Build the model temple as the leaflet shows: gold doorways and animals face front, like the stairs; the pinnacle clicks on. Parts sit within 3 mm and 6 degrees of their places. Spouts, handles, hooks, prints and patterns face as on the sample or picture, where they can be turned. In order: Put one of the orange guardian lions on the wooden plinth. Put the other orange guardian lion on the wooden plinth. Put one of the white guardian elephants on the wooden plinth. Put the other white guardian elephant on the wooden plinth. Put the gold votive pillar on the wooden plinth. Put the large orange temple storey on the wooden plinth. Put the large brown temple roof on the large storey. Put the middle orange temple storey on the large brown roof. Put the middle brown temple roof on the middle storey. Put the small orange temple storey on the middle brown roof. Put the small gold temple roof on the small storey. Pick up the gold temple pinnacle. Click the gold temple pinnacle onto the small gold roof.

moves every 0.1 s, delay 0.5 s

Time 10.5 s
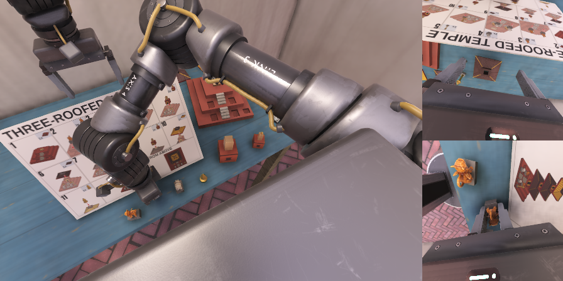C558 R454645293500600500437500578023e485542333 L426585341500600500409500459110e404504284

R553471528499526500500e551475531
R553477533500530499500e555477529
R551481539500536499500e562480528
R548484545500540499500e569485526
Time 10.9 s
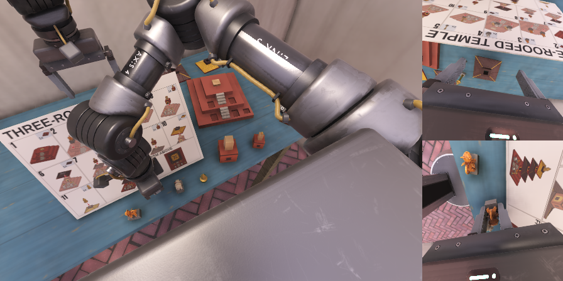C558 R461632295500600500445499584023e493532338 L426585341500600500409500459110e404504284

R542487550500544499500e572490522
R537491555500546499500e572494517
R530496559500546500500e565500511
R524501562500545500500e555505507
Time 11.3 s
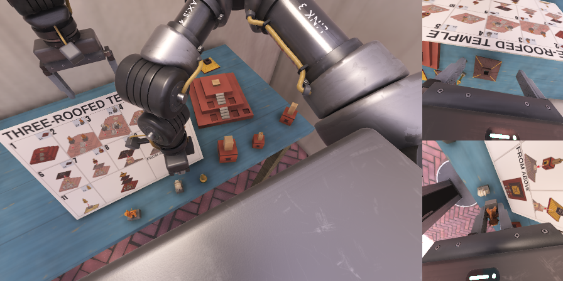C558 R482621309499600500485500599023e516522350 L426585341500600500409500459110e404504284

R516507564500543500500
R509512564501538499500
R501517564501533499500
R495519562501528500500
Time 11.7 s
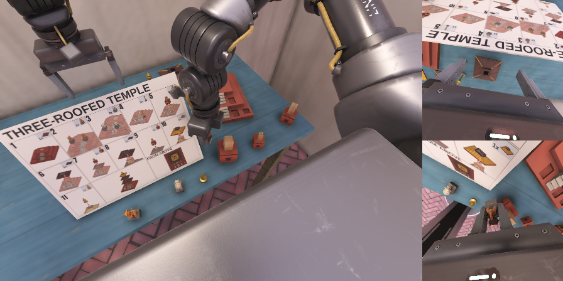C558 R498617331500600500547501588023e545520358 L426585341500600500409500459110e404504284

R491518554501522500500
R490515544501516500500
R491512530501509500500
R493509517e489505501
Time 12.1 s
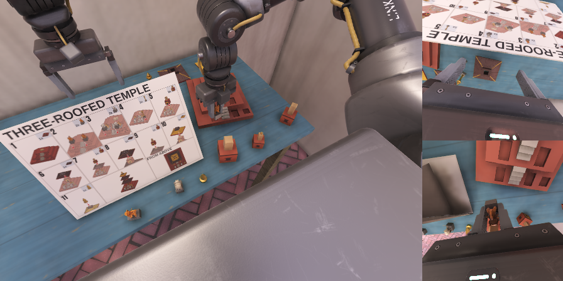C558 R502622358500600499588500548023e557526360 L426585341500600500409500459110e403504284

R495505507e493501500
R498501502
hold
hold
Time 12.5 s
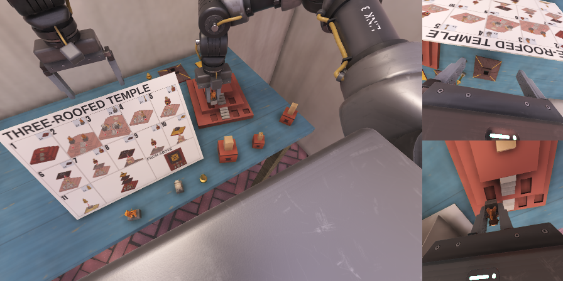C558 R500628377500600499597500524023e553533361 L426585341500600500409500459110e404504284

hold
hold
hold
R499499499
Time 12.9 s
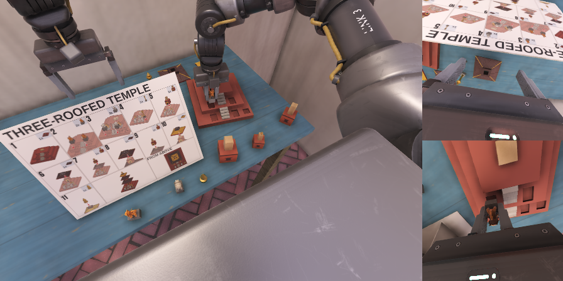C558 R499630379500600500597500525023e551533361 L426585341500600500409500459110e404504284

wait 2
R500500500
hold
R500502500
R500506499
R500509499
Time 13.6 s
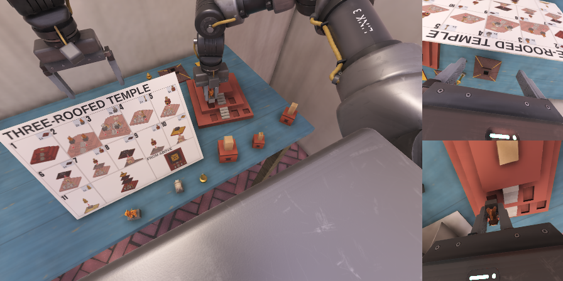C558 R498630379500600500597500525023e551533361 L426585341500600500409500459110e404504284

R500509499
R500509500
R500509500
R500509499
R500509499
R500508500
